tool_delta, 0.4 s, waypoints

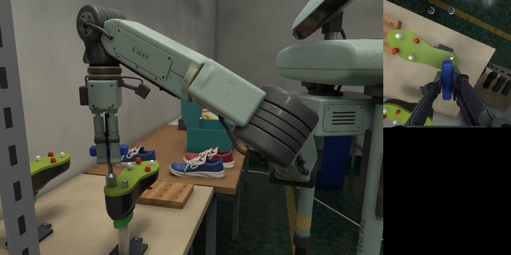R -166 174 577, 0 100 0, 12 0 -99, 16. Camera 420, 0 21 98, 100 0 0

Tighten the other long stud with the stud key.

R500500497500500499484
